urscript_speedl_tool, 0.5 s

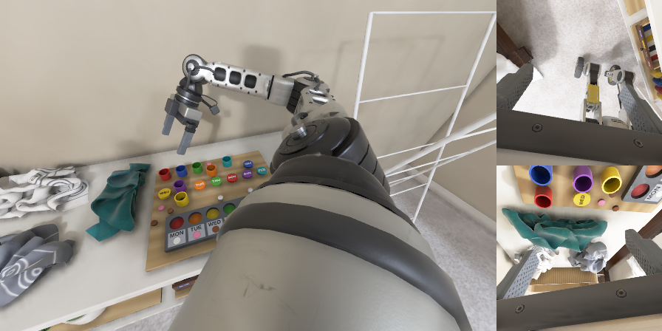R -227 286 419, -46 83 -32, 63 5 -77, 110. L -403 188 -199, 0 100 0, 40 0 91, 110. Base. Head -66 43. Camera 493, 0 68 73, 100 0 0

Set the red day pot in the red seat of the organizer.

speedl(in_tool([-0.063, 0.011, 0.118, -0.21, 0.32, -0.07]), a=5) # right
rq_move(0) # right
speedl(in_tool([0.000, 0.000, 0.000, 0.00, 0.00, 0.00]), a=5) # left
rq_move(0) # left
set_base([0.000, 0.000, 0.000])
set_head([0.00, 0.00])
